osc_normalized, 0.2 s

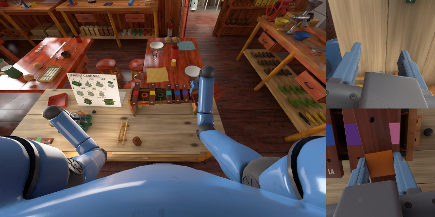R 628 -228 1073, 25 3 -97, 15 -99 1, 42. L 397 559 977, 8 2 -100, 98 -17 8, 61. Base. Head 0 57. Camera 100 -1 1674, 54 0 -84, 0 -100 0

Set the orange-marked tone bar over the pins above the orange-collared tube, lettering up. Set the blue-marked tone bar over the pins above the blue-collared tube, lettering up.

[0.000, 0.000, 0.000, 0.000, 0.000, 0.000, 0.33, 0.000, 0.000, 0.000, 0.000, 0.000, 0.000, -0.31, -0.001, 0.257, 0.001, 0.000, 0.000]
